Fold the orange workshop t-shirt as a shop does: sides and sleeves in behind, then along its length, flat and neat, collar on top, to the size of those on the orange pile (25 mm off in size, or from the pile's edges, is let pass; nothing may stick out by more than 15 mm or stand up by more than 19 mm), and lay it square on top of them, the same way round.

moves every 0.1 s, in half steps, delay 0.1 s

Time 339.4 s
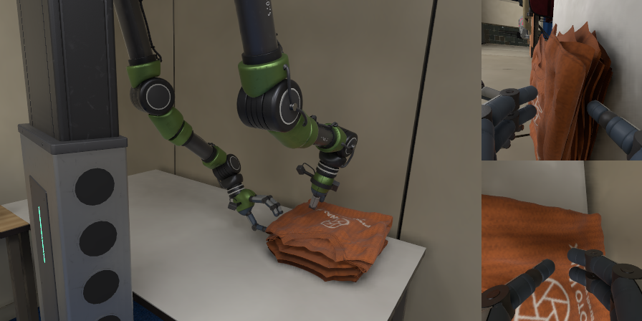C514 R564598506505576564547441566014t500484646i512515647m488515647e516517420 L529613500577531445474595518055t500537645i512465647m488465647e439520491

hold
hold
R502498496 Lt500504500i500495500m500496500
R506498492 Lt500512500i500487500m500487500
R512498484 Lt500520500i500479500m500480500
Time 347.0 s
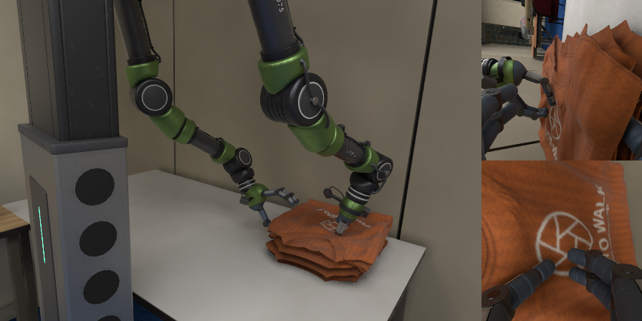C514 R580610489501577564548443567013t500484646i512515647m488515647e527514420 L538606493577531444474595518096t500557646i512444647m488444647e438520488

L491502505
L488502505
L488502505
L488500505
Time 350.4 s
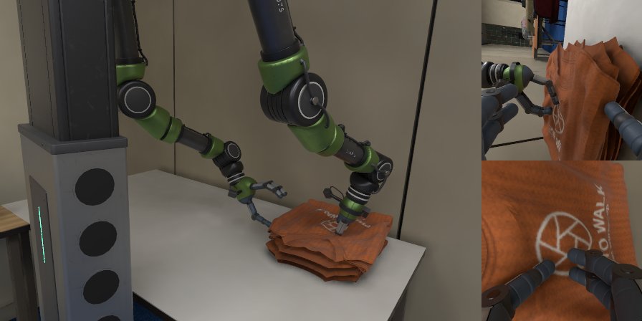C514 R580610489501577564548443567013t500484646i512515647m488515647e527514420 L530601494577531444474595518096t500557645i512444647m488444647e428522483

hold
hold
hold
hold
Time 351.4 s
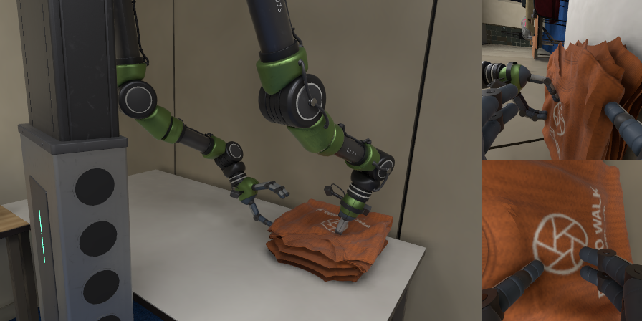C514 R580607488500576565548443567046t500468646i512531647m488531647e526515419 L531601493577531444474595518096t500557645i512444647m488444647e429521483

R514434480505494507500t500494499
R523432476503494508500t500501500
R528434469502494510500t500504501 L498500499
R533438465501494512500
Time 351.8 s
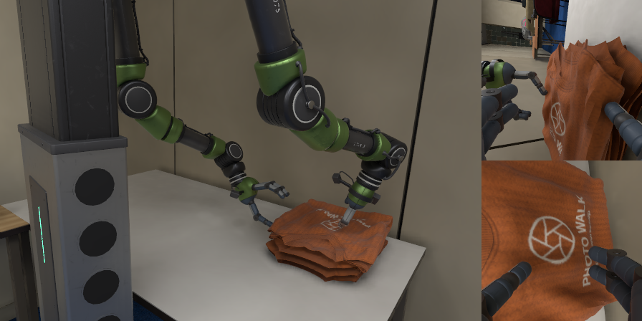C514 R583596485495575566548444567062t500459645i512537647m488537647e525516416 L531601493577531444474595518096t500557645i512444647m488444647e429521483

R537444460498494513500t500502500
R539450457497494514500
R543454454495494515500
R545458451495494515500
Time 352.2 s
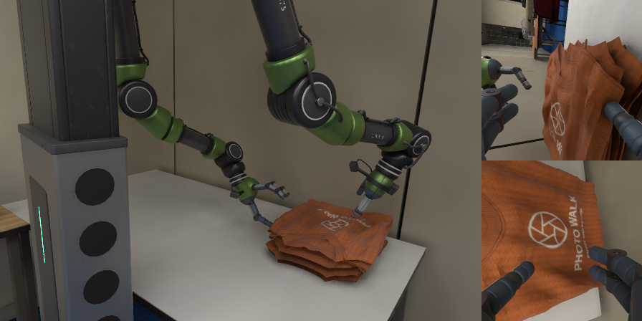C514 R589587478487575565550448569059t500461645i512538647m488538647e530514416 L531601493577531444474595518096t500557645i512444647m488444647e429521483

R547464450493496514500
R544470452494496513500
R539476457494496513500
R529482468
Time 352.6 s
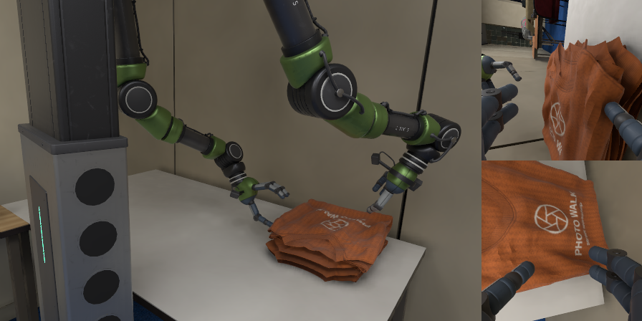C514 R597582470479575562552455572059t500461645i512538647m488538647e539510416 L531601493577531444474595518096t500557645i512444647m488444647e429521483

R520488477496498507500
hold
hold
hold
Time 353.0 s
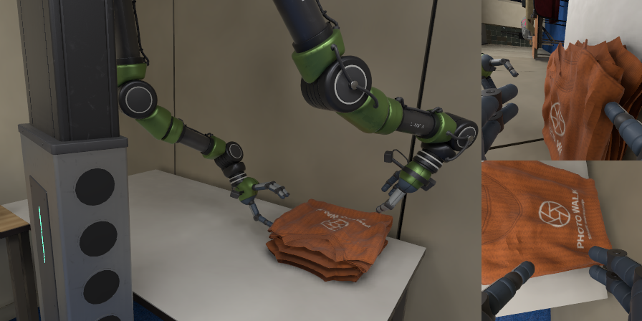C514 R600580466475575561553458574059t500461645i512538647m488538647e545506416 L531601493577531444474595518096t500557645i512444647m488444647e429521483

hold
R498498499 L492498503
L486494506
L476486513502500501500
L470476516504500504500
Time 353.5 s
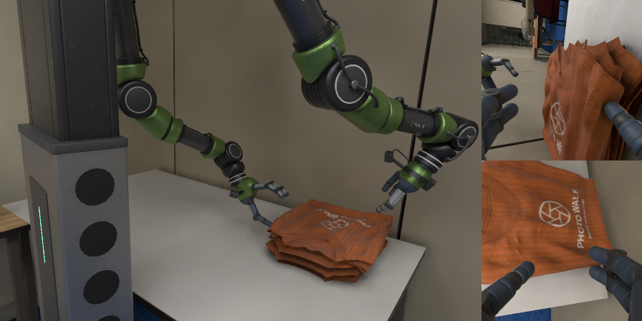C514 R600580466475575561553458574059t500461645i512538647m488538647e546506416 L530601493577531444474595518096t500557645i512444647m488444647e428522483

L472462515510500512500
L479452510514500521500
L487446505518500527500
L495444502522500529500
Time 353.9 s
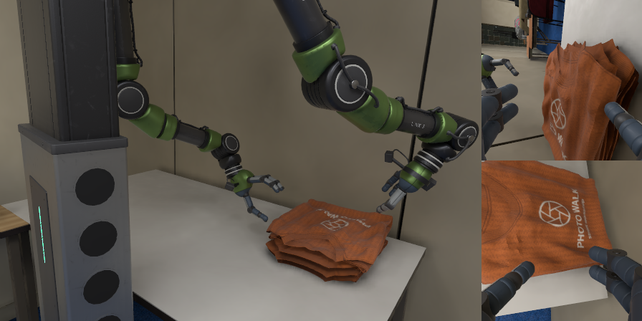C514 R600580466475575561553458574059t500461645i512538647m488538647e546506416 L526596496575538446469592522096t500557645i512444647m488444647e423522480

L502444501521500530500
L510442498521500530500
L517440497521500530500
L524440496522500529500
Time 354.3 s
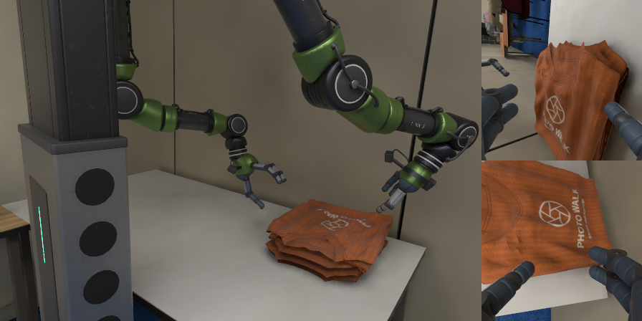C514 R600580466475575561553458574059t500461645i512538647m488538647e546506416 L526587496567557452454582533096t500557645i512444647m488444647e421522479

L529444495521500526500
L530452493517500524500
L526462493513500518500
L518474495509500513500
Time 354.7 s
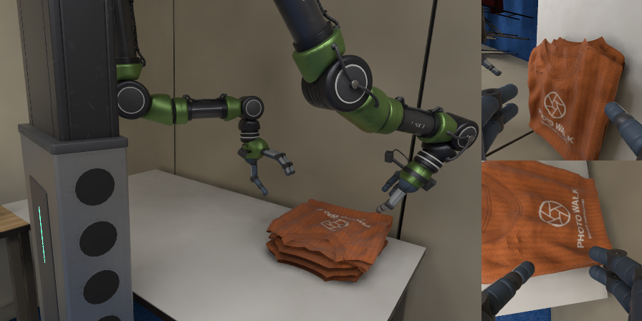C514 R600580466475575561553458574059t500461645i512538647m488538647e546506416 L530578496557572460441569542096t500557645i512444647m488444647e427522481

L508486497
hold
hold
hold
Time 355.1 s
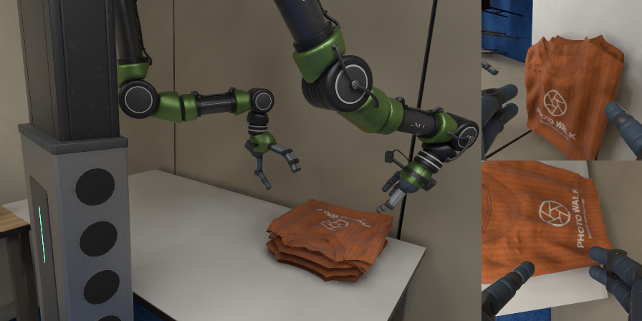C514 R600580466475575561553458574059t500461645i512538647m488538647e546506416 L533575495552577463437564544096t500557645i512444647m488444647e432521482

L498498499
hold
R497502501 L498504499
R497516501e504514502 L498516499e502516501
R496534500e504532502 L497534501e502534501
R496552498e504546502 L497552501e502548501
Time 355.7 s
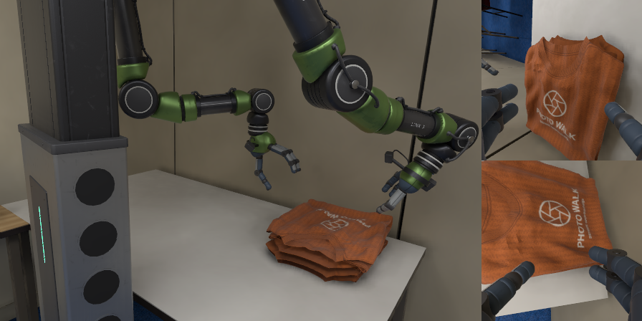C514 R600581466475575561553458574059t500461645i512538647m488538647e546506416 L533576495552577463437564544096t500557645i512444647m488444647e432522482

R498560499e505550503 L497560501e502554501
R498560499e505550503 L498562499e502554501
R497550501e502552501 L498552499e502554501
R496534500e498550499 L498536499e502548501
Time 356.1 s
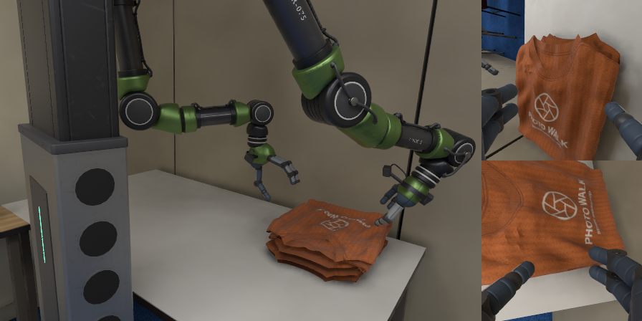C514 R600591466475575561553458574059t500461645i512538647m488538647e546514417 L533585495552577463437564544096t500557645i512444647m488444647e432530482

hold
hold
hold
hold
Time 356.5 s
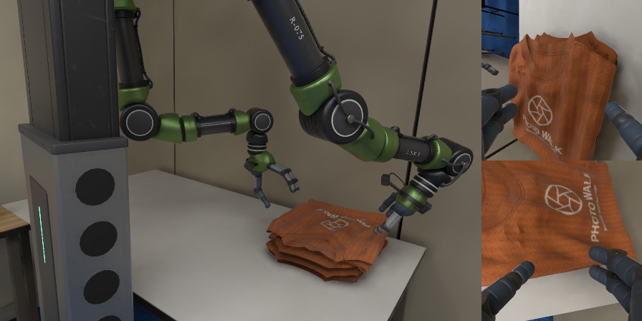C514 R600595466475575561553458574059t500461645i512538647m488538647e545521416 L533590495552577463437564544096t500557645i512444647m488444647e432536482

R498498499499500497500t500504500i500496500m500496500
R496498498500502496500t500512500i500488500m500488500 L498500499499500497500
R493498496499502493500t500512500i500488500m500488500 L499500497496500494500
R489498495501504489500t500512500i500488500m500487500 L499500497495500493500
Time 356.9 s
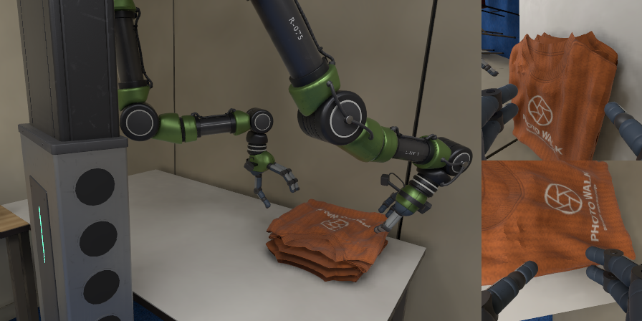C514 R600595466476576561553457574047t500468645i512532647m488532647e545521416 L533590495553576462438565544096t500557645i512444647m488444647e432536482

R487500491500506487500t500512500i500487500m500487500 L500498496492500489500
R485500490501506485500t500503499i500497499m500497499 L502498496493500488500
R485500490502508483500t500513496i500489497m500489497 L503500495491500487500
R485500490500508482500t500505500i500495500m500495500 L504500496491500487500
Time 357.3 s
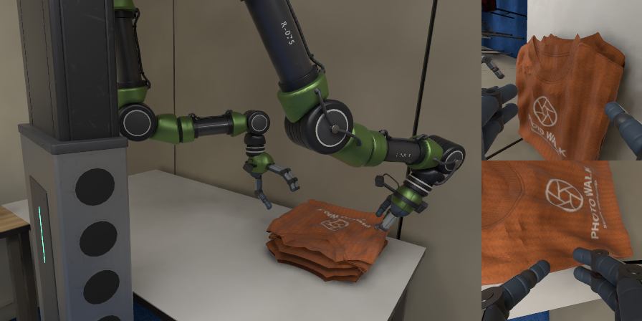C514 R599595465484577561551454572025t500478645i512521647m488520647e538525414 L534590494557571459442570541096t500557645i512444647m488444647e430536482

R485500490500508482500t500511497i500491498m500490498 L503500495491500487500
R485500490500508482500t500498502i500500501m500500501 L503500495491500487500
R485502490502508483500t500505499i500495499m500495499 L504502493491500487500
R483502489502508483500t500512495i500489496m500489496 L504502493491500487500
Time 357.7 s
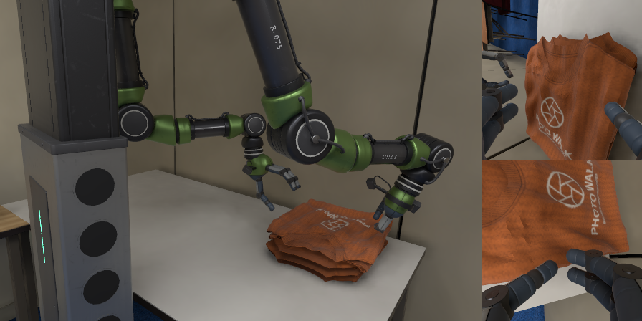C514 R597595463495578562550448570010t500486644i512514645m488513646e530530411 L535590493562565456447576537096t500557645i512444647m488444647e428536482

R483502489502508483500t500502500i500498500m500498500 L505502494491500487500
R484504492502508483500t500494503i500504502m500505502 L505500494491500487500
R484506492502510483500 L508500493491500487500
R484508492501510485500 L509502491491500487500
